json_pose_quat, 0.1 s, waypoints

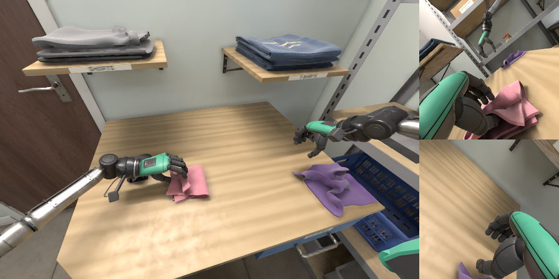R 446 -431 946, 9 1 -100, 99 12 9, 48, tips 14 15 125, 21 78 125, 4 78 125, -13 78 121, -27 80 109. L 475 6 849, -1 -63 -78, 3 78 -63, 25, tips 15 -26 124, 21 -66 125, 4 -66 125, -13 -66 121, -27 -67 110. Base. Head -12 36. Camera 129 -18 1329, 73 -17 -66, -21 -98 2
{"right": {"position": [0.446, -0.431, 0.946], "rotation": [0.033, 0.664, 0.746, 0.033], "gripper": 0.048, "thumb": [0.014, 0.015, 0.125], "index": [0.021, 0.078, 0.125], "middle": [0.004, 0.078, 0.125], "ring": [-0.013, 0.078, 0.121], "little": [-0.027, 0.080, 0.109]}, "left": {"position": [0.475, 0.006, 0.849], "rotation": [0.001, -0.016, -0.942, 0.335], "gripper": 0.025, "thumb": [0.015, -0.026, 0.124], "index": [0.021, -0.066, 0.125], "middle": [0.004, -0.066, 0.125], "ring": [-0.013, -0.066, 0.121], "little": [-0.027, -0.067, 0.110]}, "base": [0.000, 0.000, 0.000], "head": [-0.211, 0.630]}

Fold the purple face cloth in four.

{"right": {"position": [0.447, -0.431, 0.946], "gripper": 0.047, "thumb": [0.015, 0.015, 0.125], "little": [-0.027, 0.081, 0.109]}, "left": {"position": [0.475, 0.006, 0.852], "rotation": [0.004, -0.015, -0.945, 0.326], "gripper": 0.029, "thumb": [0.015, -0.025, 0.124], "index": [0.021, -0.068, 0.125], "middle": [0.004, -0.069, 0.125], "ring": [-0.013, -0.069, 0.121], "little": [-0.027, -0.072, 0.110]}, "base": [0.000, -0.001, 0.000], "head": [-0.205, 0.614]}
